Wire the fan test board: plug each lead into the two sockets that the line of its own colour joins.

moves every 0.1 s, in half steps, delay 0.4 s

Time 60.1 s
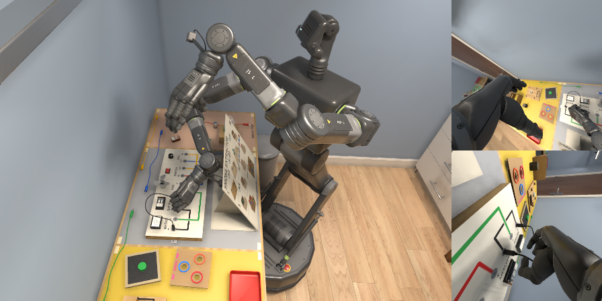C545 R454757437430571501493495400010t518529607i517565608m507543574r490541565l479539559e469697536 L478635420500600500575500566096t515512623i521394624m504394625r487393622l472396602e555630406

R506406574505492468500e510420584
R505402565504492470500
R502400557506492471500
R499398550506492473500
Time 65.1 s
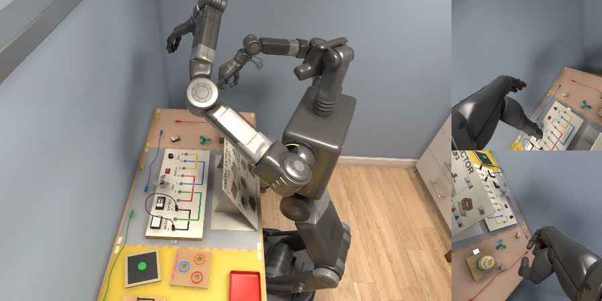C545 R509702558493599515412501452010t518529607i518564608m507543574r490541566l479539560e608663575 L471635512500600500590500456096t515512623i521394624m504394625r487393622l472396602e488630435

E564491
E597486
E622482
E635480
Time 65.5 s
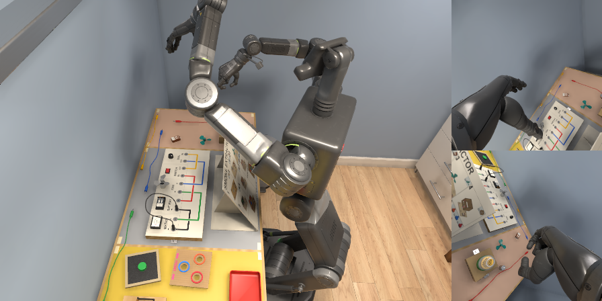C545 R509702557493599515412501452010t518529607i518564608m507543574r490541566l479539560e608663575 L471635512500600500590500456096t515512623i521394624m504394625r487393622l472396602e488630435

E634480
E619482
E593486
E557491
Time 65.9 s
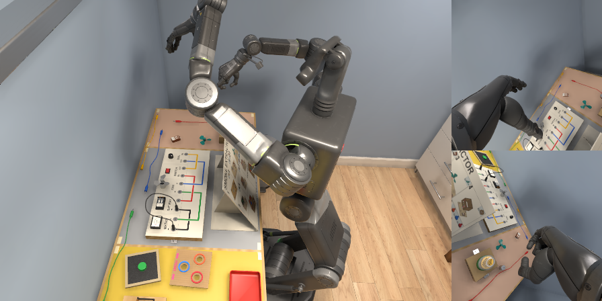C545 R509702557493599515412501452010t518529607i518564608m507543574r490541566l479539560e608663575 L471635512500600500590500456096t515512623i521394624m504394625r487393622l472396602e488630435

hold
hold
hold
hold
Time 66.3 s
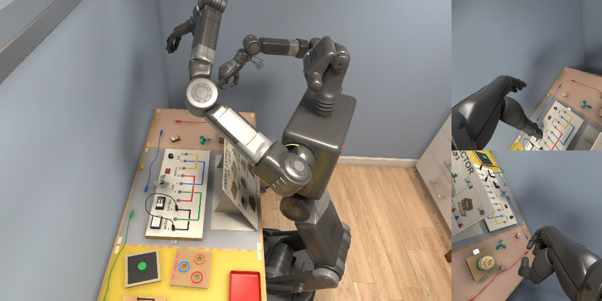C545 R509702557493599515412501452010t518529607i518564608m507543574r490541566l479539560e608663575 L471635512500600500590500456096t515512623i521394624m504394625r487393622l472396602e488630435

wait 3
Li499500500m500505500r500501500
Li497500500m500529496r500518501l500505503
Li496500500m501554477r501548490l503533506
Li495500500m502554460r502563461l507560489
Lm502533455r502546449l507559460
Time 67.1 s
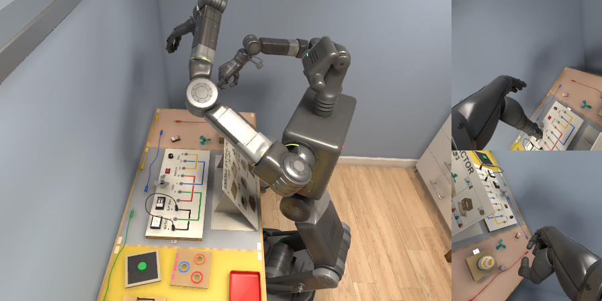C545 R509702557493599515412501452010t518529607i518564608m507543574r490541566l479539560e608663575 L471635512500600500590500456096t515512623i521394624m504394625r487393622l472396602e488630435

Lm501511470r502519456l502532454
Ll501506468
Ll500499491
Lr500500497l501499496
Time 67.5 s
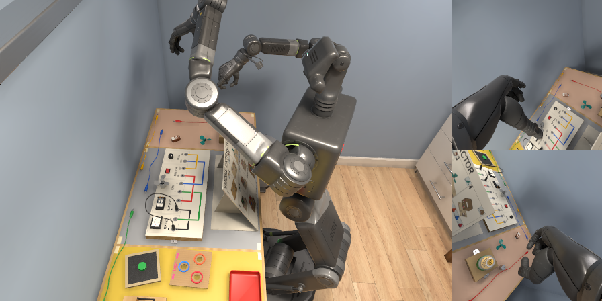C545 R509702557493599515412501452010t518529607i518564608m507543574r490541566l479539560e608663575 L471635512500600500590500456074t515512623i516395624m505451596r489452599l477443603e488630435

Lm500500499r500500499
Ll501500498
Ll500500499
hold
